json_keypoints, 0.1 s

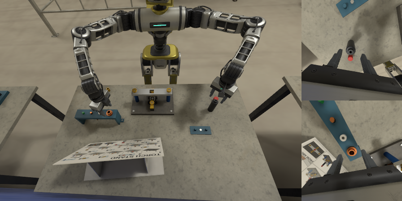R 555 -298 148, 0 0 -100, -96 27 0, 58. L 473 321 139, 0 0 -100, -67 -74 0, 57. Base. Camera 915 9 800, -54 -8 -84, -4 100 -7
{"right": {"points": [555.2, -297.9, 267.5, 592.9, -308.3, 147.6, 517.8, -287.6, 147.5]}, "left": {"points": [472.5, 321.2, 258.6, 446.8, 292.2, 138.7, 498.5, 349.2, 138.6]}, "base": [0.0, 0.0, 0.000]}

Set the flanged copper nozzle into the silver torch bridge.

{"right": {"points": [555.1, -298.0, 267.2, 592.8, -308.4, 147.2, 517.6, -287.6, 147.2]}, "left": {"points": [473.3, 323.6, 258.0, 448.6, 293.7, 138.1, 498.3, 352.5, 137.9]}, "base": [0.2, 0.0, 0.000]}
